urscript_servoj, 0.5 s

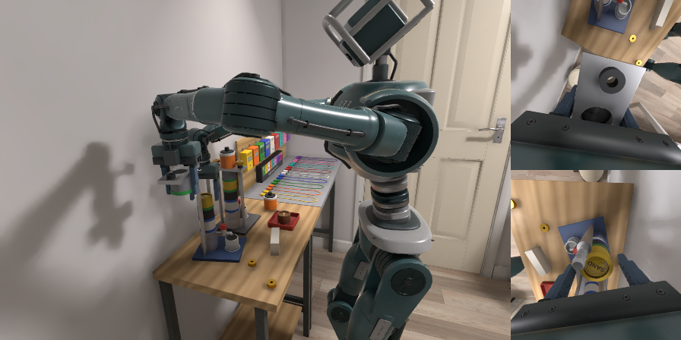R joints 91 6 -105 56 -81 78 -43, 570 -35 214, 1 -1 -100, 100 4 1, 78. L joints 109 35 -107 81 106 -87 -44, 532 200 338, 0 0 -100, -100 -4 0, 58. Torso joints 483. Base. Camera 209 846 608, 18 -93 -31, -98 -18 -5
servoj([1.5944, 0.1061, -1.8352, 0.9795, -1.4116, 1.3672, -0.7529]) # right
rq_move(74) # right
servoj([1.9037, 0.6137, -1.8711, 1.4208, 1.8574, -1.5155, -0.7693]) # left
rq_move(121) # left
set_torso([0.483])
set_base([0.000, 0.000, 0.0000])

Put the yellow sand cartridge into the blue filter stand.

servoj([1.6446, 0.1277, -1.8136, 1.0224, -1.3939, 1.4094, -0.7710]) # right
rq_move(139) # right
servoj([1.9052, 0.6141, -1.8707, 1.4231, 1.8574, -1.5162, -0.7676]) # left
rq_move(162) # left
set_base([0.000, 0.000, -0.0001])
